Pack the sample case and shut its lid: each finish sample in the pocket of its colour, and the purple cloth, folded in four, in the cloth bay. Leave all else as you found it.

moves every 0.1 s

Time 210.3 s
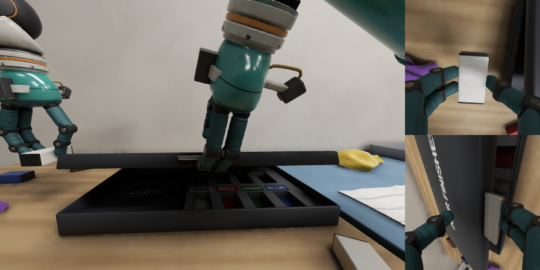C508 R503514306475581554503556417051t500466646i512533646m488535647e589487286 L421521317500599510600500504031t500524645i512476646m488476646e370455258

R499456522m500495499 L500500500
R499458525
R499461528i500499500m500495499
R499464532m500495499
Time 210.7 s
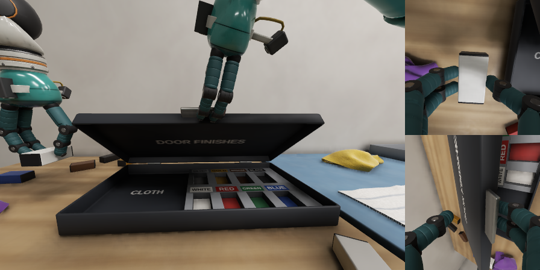C508 R503496317476581554503556417051t500466646i512534647m488534647e587476288 L421521317500599510600500504031t500524645i512476646m488476646e370455258

R499467535m500495499
R499470538m500495499
R499473540
R499477543
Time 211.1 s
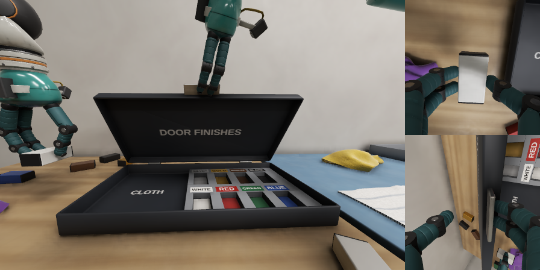C508 R502483333476581553503556417050t500466646i512534647m488533646e582468289 L421521317500599510600500504031t500524645i512476646m488476646e370455258

R499481544i500498500m500496499
R499485545
R499489546501500501500
R498493547m500498500
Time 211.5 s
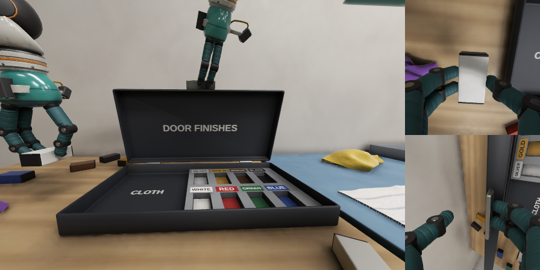C508 R501476353476581553504555417049t500466646i512533647m488531646e574463291 L421521317500599510600500504031t500524645i512476646m488476646e370455258

R498497548
R498501549m500501501
R499502544500500500500m500503501
R503488523500499499500
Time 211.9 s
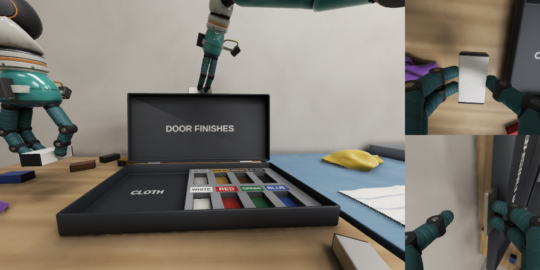C508 R501476373475581553504555417049t500466646i512532647m488531647e560459291 L421521317500599510600500504031t500524645i512476646m488476646e370455258

R508474497500497497500i500501500
R516485476499494494500i500501500
R522507465497491492500
R526520461496490491500
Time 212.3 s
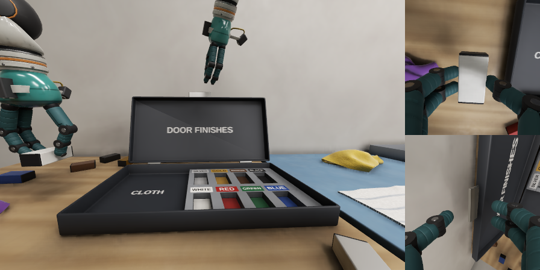C508 R507471366478584549515553417050t500466646i512533647m488533647e567457291 L421521317500599510600500504031t500524645i512476646m488476646e370455258

R525520460495489491500
R525520460495489491500
R525521459495489492500 L504500499t500491498m500508498
R524522460494489492500 L525503498
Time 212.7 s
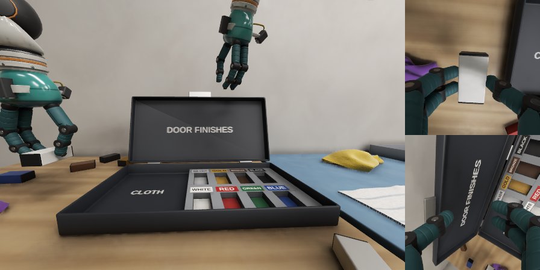C508 R517480349481589541535545418050t500466646i512533647m488533647e584463288 L422521317500599510600500504031t500524645i512476646m488476646e370455258

R524524460494488492500t500498500i500502500m500502500 L548506497e516503534
R522526462494488492500 L558507497
R521528462494488492500m500502500e530505486 L561507496
R519529462494488493500e528503485 L560507495t500493498i500505499m500507498
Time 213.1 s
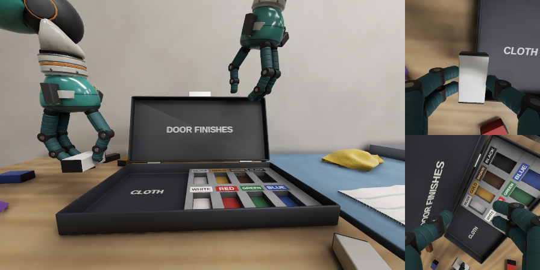C508 R527491332486594532553534423053t500465646i512534647m488534647e596467283 L444524316499599510600500504031t500524646i512476646m488476646e379457275

R518530463494488494500 L559507495
R517532464493488494500 L559508496m500506498
R517533465493488494500 L560508496
R516532465494488494500 L559506496
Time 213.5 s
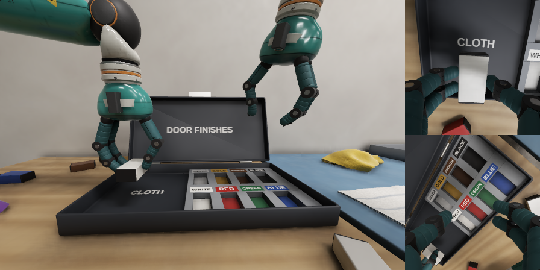C508 R535504316490597521569522431053t500464646i512535647m488535647e606472277 L470528314499599510600500504032t500525646i512476646m488476646e397462294

R515532465494488494500 L559507495e552505530
R515533465493487495500 L560508495
R515534466493487495500 L557510496
R516534466494488496500 L542517497
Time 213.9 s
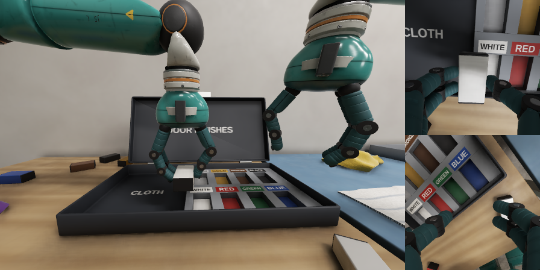C508 R541519301495599511582511444053t500464646i512535647m488535647e614478271 L495531312499599510600500504032t500525646i512476646m488476646e421465305

R516533466494488496500 L526522498
R515532465493488496500 L511516499
R513531467493489496500 Lt500492498i500506499m500507498
R508519480496493498500
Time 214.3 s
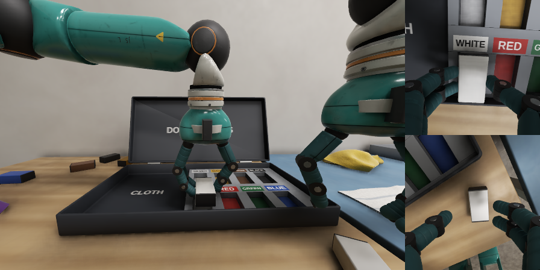C508 R548533286500600502591501459053t500464646i512535647m488535647e620484264 L502538311499599510600500505032t500525646i512476646m488476646e428469307

R503506493
L500500500
R500500500499500500500
hold
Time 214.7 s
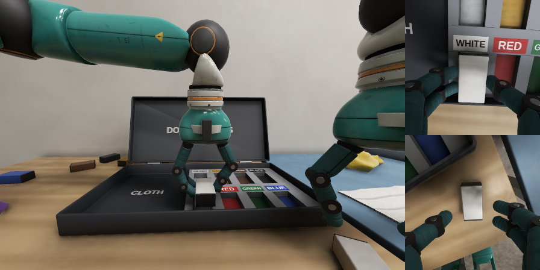C508 R549534284500600500592500461053t500464646i512535647m488535647e621485263 L502538311500599510600500504032t500525646i512476647m488476646e428469307

L500500499t500493498i500505499m500506499
L498503498
R500502501t500503500i500497500m500497500 L496505497
R499514501t500506499i500496499m500496499 L497504498t500494498
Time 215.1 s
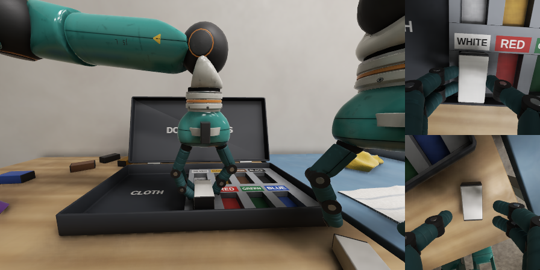C508 R549535284500600500592500461052t500465646i512534647m488534647e621485263 L501539310500599510600500504032t500525646i512476647m488476646e427470307

R499526501t500503500i500497500m500497500 L499502499
R499527501t500505500i500495500m500495500 L500504500m500505498
R500521501t500504500 L500507500
R500512500t500505500i500495500m500495500 L500508500t500493498m500506498
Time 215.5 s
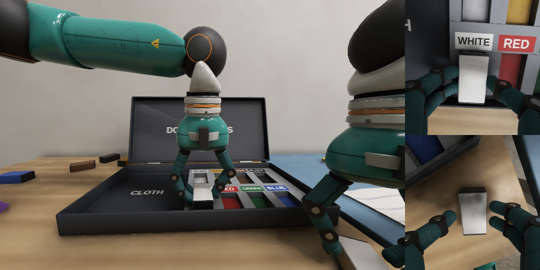C508 R549545284500600500592500461041t500471645i512529646m488529647e620491263 L501541310500599510600500504032t500525645i512476647m488476646e427471307

Rt500505500i500496500m500495500 L500506500t500494499i500504499m500505499
Ri500496500m500495500 L500504500t500498500i500501500m500502500
Rt500506499i500496499m500495499 L500503500t500501500i500499500m500499500
Rt500513495i500490497m500490497 Lt500502500i500498500m500498500
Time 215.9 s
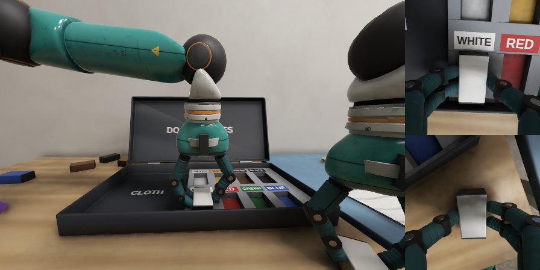C508 R549546284500600500592500461033t500475645i512525646m488525647e620492262 L501543310500599510600500504033t500526646i512475647m488475646e427472307

R500497500500499500500t500519493i500486496m500486496 Lt500503500i500496500m500496500
R498478502500496500500t500516495i500488497m500488497e499485506 L500499500t500504500i500495500m500495501
R494461507500493500500i500487497m500487496e494476512 L500494502t500505500i500495500m500492501e500493500
R482464521500491500500t500514495i500488497 L498479512500501500500m500493501
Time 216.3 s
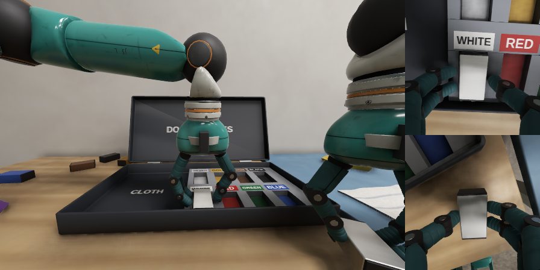C508 R548537286500600500594500466031t500477645i512525646m488524646e619486265 L501541311500599510600500504043t500530646i512470647m488471646e427471307

R469477535500490500500t500513496i500489497m500489497 L494467525500503500500m500498500
R462491543500490500500t500512496i500490497 L483477540500503500500
R459497546500491500500i500490498m500490498 L471491547500503500500
R459499547500491500500t500511497i500491498 L456499538500503500500
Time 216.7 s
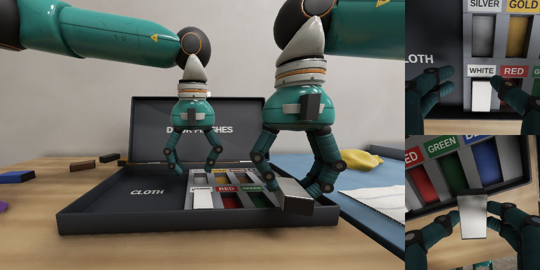C508 R533531303500600499598500480031t500476645i512524646m488524646e603485279 L494533326500600510600500500047t500532646i512469647m488468647e421466305

R459500547501491500500m500491498 L444499524501503500500
R459500546501491500500t500510497 L438500514501502500500
R458500547501491500500t500510497i500492498m500492498 L435500510500502500500
R458500548501491501500t500509497 L435500508500503500500e454494471
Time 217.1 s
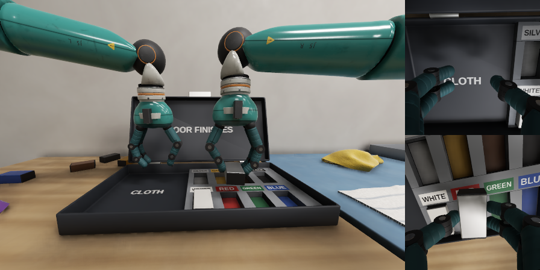C508 R515531323501600499600499494031t500476645i512525646m488524647e581483290 L469532334501599510600500496047t500532646i512469647m488468647e401466297

R461503545501491501500i500493498 L436500508e457492468
R470512535501493500500m500493498 L436501507500502500500e463493468
R481520523502496500500 L436500508500503500500
R491516512t500508498 L437500511500503501500
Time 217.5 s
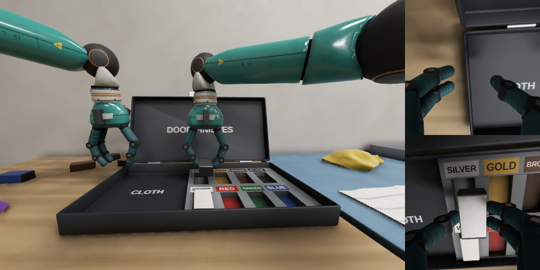C508 R502535337501600499600499504031t500476645i512525646m488524647e561483293 L441533337501599510600499492047t500532646i512469647m488468647e384463283

L440499517500502501500
R500501501 L452500528500502500500
L464500540500503500500
L479500549500503501500
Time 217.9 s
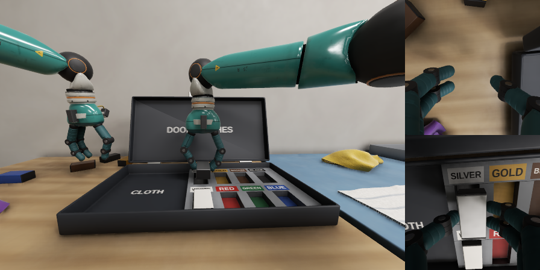C508 R501537339500600500600500504032t500476645i512524646m488524646e560483293 L420532349502599510599499489047t500532646i512469647m488468647e381464279

L490500553500502501500
L497500554501502501500e537510537
L502501552501502501500t500503500i500497500m500497500
L515505546501502501500t500504500i500496500
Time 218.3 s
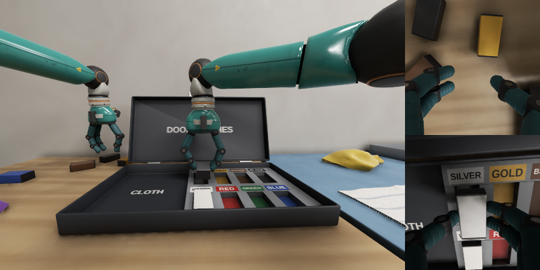C508 R501537339500600500600500504032t500476645i512524646m488524646e560483293 L417533371502600509599499486048t500533646i512468647m488468647e395469294

L529510537m500497500
L525508522
L511503508
hold
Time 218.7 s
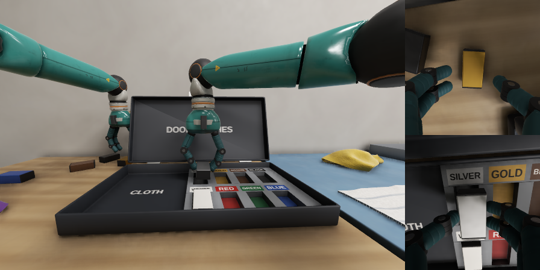C508 R501537339500600500600500504032t500476645i512524646m488524646e560483293 L425536381502600509599500485053t500536646i512465647m488466646e409473302

hold
R497503501500499500500 L501512501t500497500i500503500m500503500
R494505502500498500500 L502524502t500494499i500504499m500504500
R495503501500498500500 L501526501500501500500t500496500i500503500m500503500
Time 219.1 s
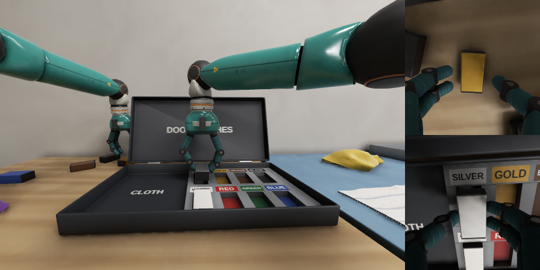C508 R500538339500600500600500505032t500476645i512524646m488524646e558484293 L425541381502600510599500485049t500533646i512467647m488467647e410476302

R498501500 L499519500t500495500i500505500m500505500
R500503500 L500511499t500495500i500505500m500505500
R500507500 Lt500495500i500505500m500505500
R500509500 Lt500495500i500505500m500505500
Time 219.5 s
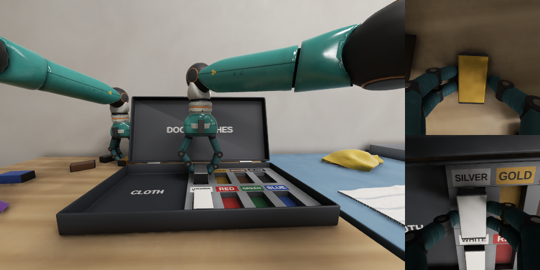C508 R499540339500600500600500506032t500476645i512524646m488524646e558485293 L425546381502599510599500484038t500528646i512472647m488473647e410479302

R500510500t500506498i500496499m500495499 Lt500498500i500502500m500502500
R500507500t500502500i500498500m500498500 Lt500488496i500509498m500509498
R500503500t500499500i500501500m500501500 L498497500t500483494i500512496m500513496
R500501500t500498500i500502500m500502500 L488486497t500485495i500511497m500511497
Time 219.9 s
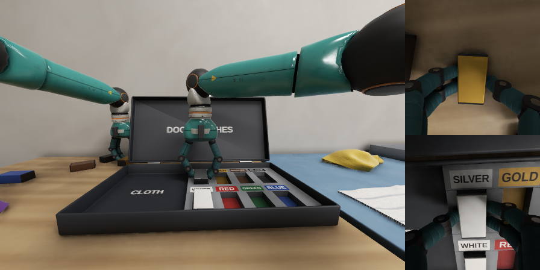C508 R499543339500600500600500506033t500474646i512525647m488525647e558486292 L425546381502599510599500484031t500524645i512475646m488475646e410478302

R500500500t500497500i500503500m500504500 L478474492i500511497m500511497
R500498500t500496500i500505500m500505500 L476471481500499500500t500487496
R501494500500502500500t500495500m500505500 L481476469
R505482499500512500500 L492484459500498500500t500488497i500510498m500510498
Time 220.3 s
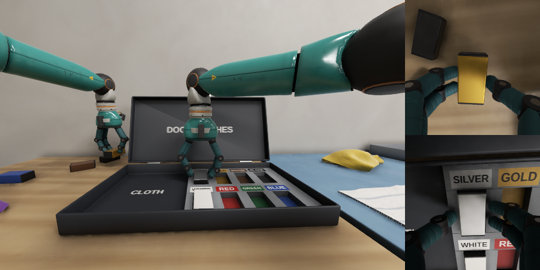C508 R499542339500600500600500505042t500470646i512529647m488529647e558486292 L416535374501599511599500485031t500524645i512475646m488476646e397471295

R511472498500523500500 L500492451
R524476497500529500500 L505496447499498499500i500509498
R535487495499529500500 L510496448499497499500t500489497m500509498
R543495494499529500500 L523496454499497499500t500491497i500507498m500507498e483488479
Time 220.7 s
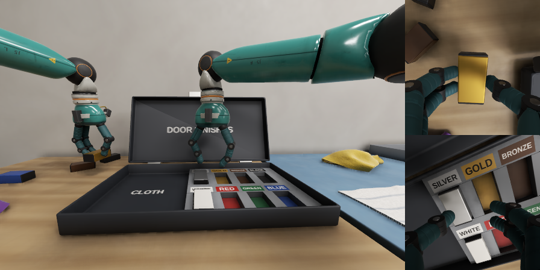C508 R509533338500600500594500467046t500468646i512530647m488531647e568482292 L418532352501599511599500488031t500524645i512475646m488476647e381465280

R546498493500529500500 L538497464499497499500t500492497i500506498m500506498e496492494
R548500493500530500500 L553499479499497499500t500493498e511496512
R548501494499529500500 L560500491499497500500i500505499e523503526
R548500494499529500500 L565499497499497500500t500492498i500507499e531504532
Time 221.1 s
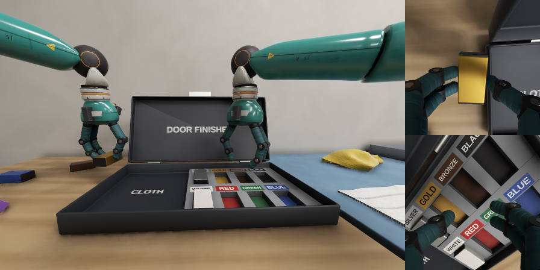C508 R529532335500600501572501430046t500468646i512530647m488531647e587484288 L438531342501599511600500493032t500524645i512475646m488476646e384463283

R548501493499529500500 L564501498499497500500t500491497i500507498m500507498
R548500493500530499500 L564500498500498499500
R548500493500530499500 L564500498500498499500i500507498
R547499493499529500500 L563500498500497500500
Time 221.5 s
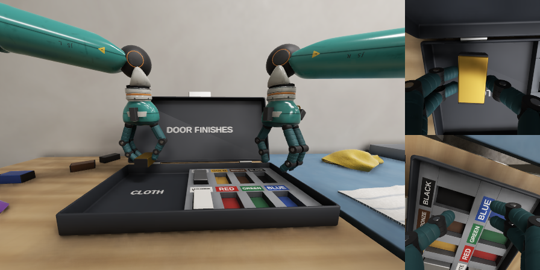C508 R549532332500600501535501406046t500468646i512530647m488531647e602484280 L465531341501599510600500497031t500524645i512475646m488476646e401466297

R547499492499529500500 L563500498500497500500e551501525
R544498490500529500500 L564499498500497500500t500490497m500508498
R541496487500529500500 L564499498501497499500
R535492482500529500500 L563500498501498499500
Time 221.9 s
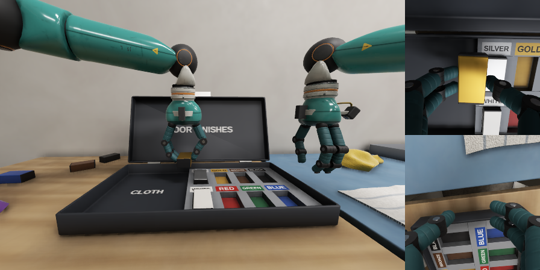C508 R568531328500600501492501400046t500468646i512530647m488531647e615483270 L492531340500599510600500501031t500524645i512475646m488476646e423467306

R530489478499530499500 L561502498500498500500
R525486473499529500500 L549510497500498500500
R521484469499529500500 L533518496
R516480465500530500500 L516515497
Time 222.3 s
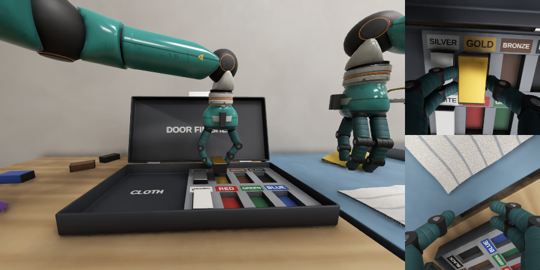C508 R580526317500600500450500413046t500468646i512530647m488531647e625479258 L513535338499600510600500504031t500524645i512475646m488476646e443470309

R512477462500529500500
R510476460499529500500
R508479463499527500500
R505487477499517500500 L500500501
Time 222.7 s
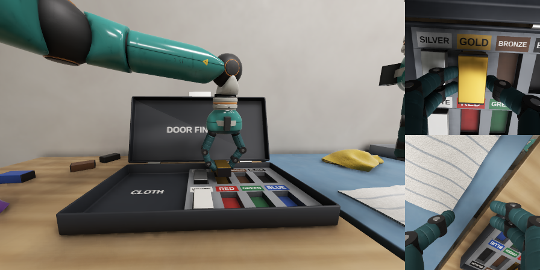C508 R585516300500600501419501442046t500468646i512531647m488531647e633471244 L515537338500599510600500504031t500524645i512475646m488476646e444471309

R502495492499506500500
R500500500499501500500
L500500500
R500500500 L500500499
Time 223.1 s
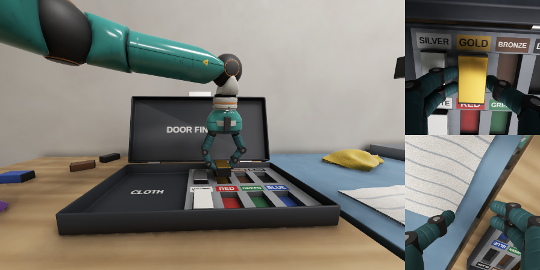C508 R585515298500600500416500446046t500468646i512531647m488531647e633470242 L515537338500599510600500504031t500524645i512475646m488476646e444471309

L500504499500499500500
L500508499
L500510499
L500509499
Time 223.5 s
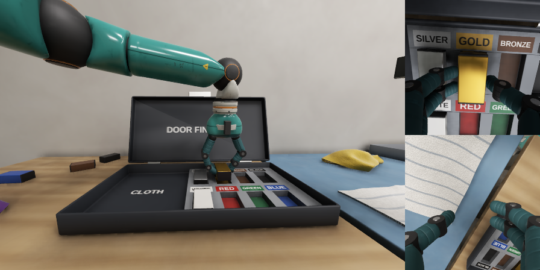C508 R585515298500600500416500446046t500468646i512531647m488531647e633470242 L515540338500599510600500505031t500524645i512475646m488476646e444473309

L500508500
L500507500t500493498i500506499m500506499
L500505500t500498500i500502500m500502500
L500503500t500501500i500499500m500499500
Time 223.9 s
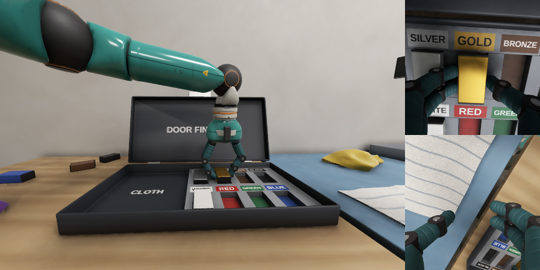C508 R585515298500600500416500446046t500468646i512531647m488531647e633470242 L515542338500599510600500505032t500524645i512475647m488475646e444474309

Lt500502500i500498500m500498500
Lt500503500i500497500m500496500
L500500500t500504500i500496500m500495501
L499495499500498500500t500505500i500496500m500493501
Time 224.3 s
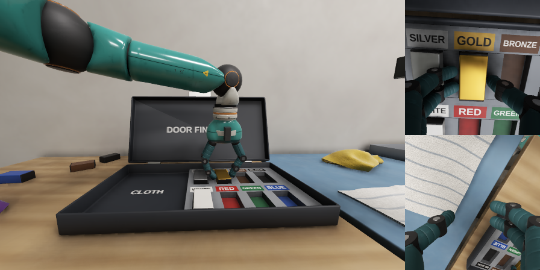C508 R585515298500600500416500446046t500468646i512531647m488531647e633470242 L515543338500599510600500505038t500528646i512472647m488474646e445474309

L492479498500491499500m500492501
L483464496499483498500m500497500
L469468492498480498500
L457480489498481498500m500501500e457484495
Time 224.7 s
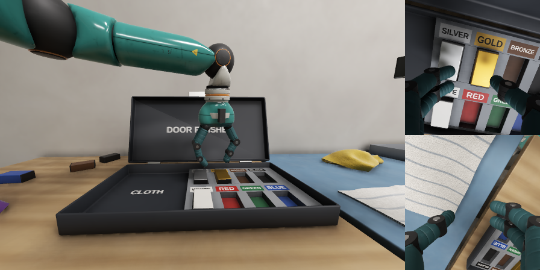C508 R585515298500600500416500446046t500468646i512531647m488531647e633470242 L508531336500600509597498525046t500532646i512470647m488468647e436468308

L451487488498481498500m500501500
L450488488497481499500
L451489487497482499500
L451490487498482499500
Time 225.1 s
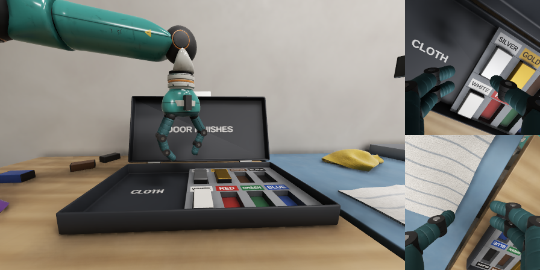C508 R585515298500600500416500446046t500468646i512531647m488531647e633469242 L486526331500600506586497551046t500532646i512469647m488469647e415463303

L451490488498482499500
L451489488497482499500
L451489487497482499500
L451489487498482500500e462488470
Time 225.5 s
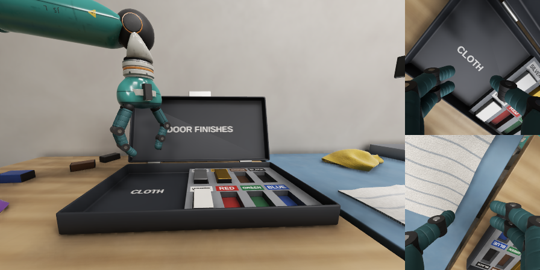C508 R585515298500600500416500446046t500468646i512531647m488531647e633470242 L465521325501600504569497572046t500532646i512469647m488469647e396460293

L451489488498482500500
L451489488498482500500
L451490487497482500500
L454490488498483500500
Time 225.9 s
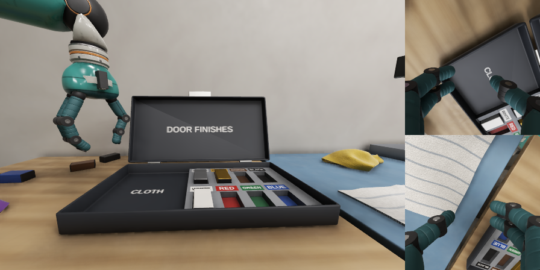C508 R585515298500600500416500446046t500468646i512531647m488531647e633470242 L444516320500600501547499588046t500532646i512469647m488469647e381456278

L471493493499489500500
L490498498
hold
hold
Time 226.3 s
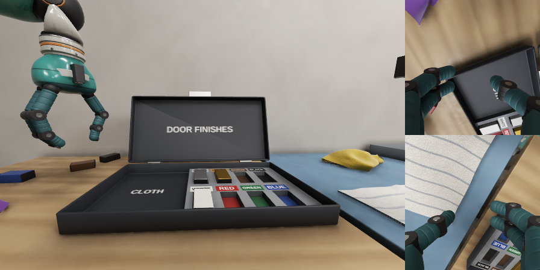C508 R585515298500600500416500446046t500468646i512531647m488531647e633470242 L436515318500600500538500592046t500532646i512469647m488469647e377455272

hold
hold
B499502497
B497508489
B494517477
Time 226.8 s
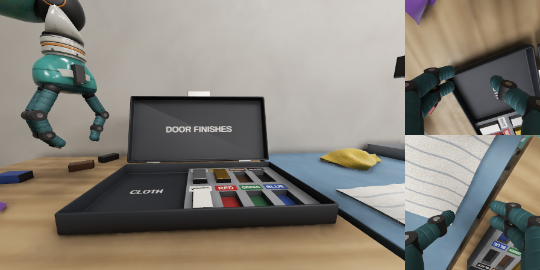C508 R585515298500600500416500446046t500468646i512531647m488531647e633470242 L436515318500600500538500592046t500532646i512469647m488469647e377455272

L498500499 B491525467
B489529461
B489529460
B490526464
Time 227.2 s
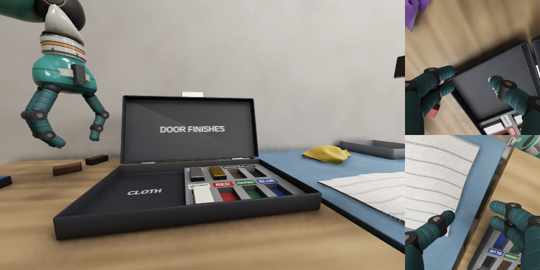C508 R585514298500600500416500446046t500468646i512531647m488531647e634470243 L437515318500600500538500592046t500532646i512469647m488469647e378455272

B492521472
B496513483
hold
hold
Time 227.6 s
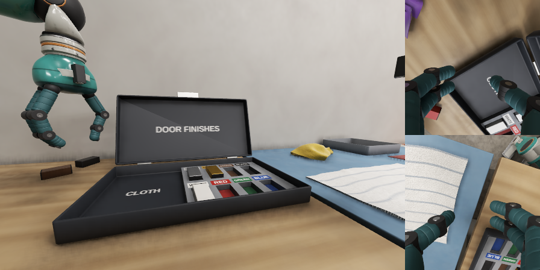C508 R585514298500600500416500446046t500468646i512531647m488531647e634470243 L437515318500600500539500592046t500532646i512469647m488469647e378455272

hold
hold
hold
hold
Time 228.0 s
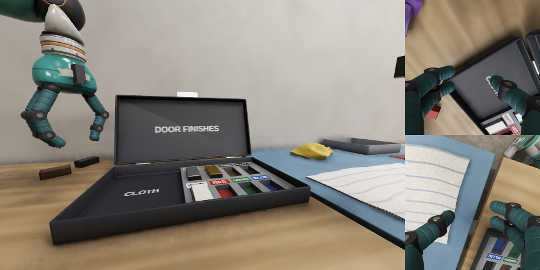C508 R585515298500600500416500446046t500468646i512531647m488531647e633470243 L437515318500600500539500592046t500532646i512469647m488469647e377455272

hold
L479505502500496500500t500502500i500497500m500498500
L457511504500492500500t500504500i500496500m500496500
L447514505500490500500i500496500
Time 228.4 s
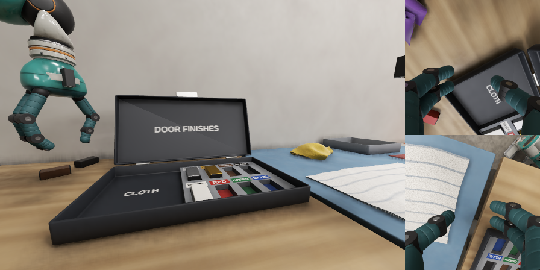C508 R585515298500600500416500446046t500468646i512531647m488531647e633470242 L428517319500600500533500594049t500534646i512467647m488467647e374456267

L447514505500490500500m500498500
L449513505500491500500
L449513505500491501500
L449513505500490501500
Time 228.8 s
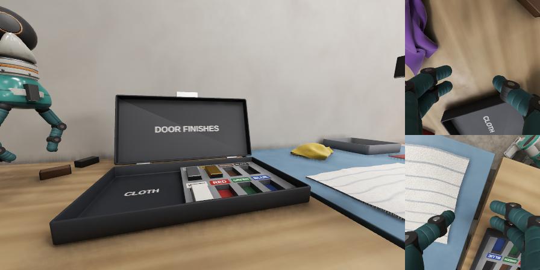C508 R585515298500600500416500446046t500468646i512531647m488531647e633470242 L405523321500600500519500598053t500536646i512465647m488465647e369456256

L449513506501490500500
L448513505501491500500
L448513505500491501500
L449513505500490501500
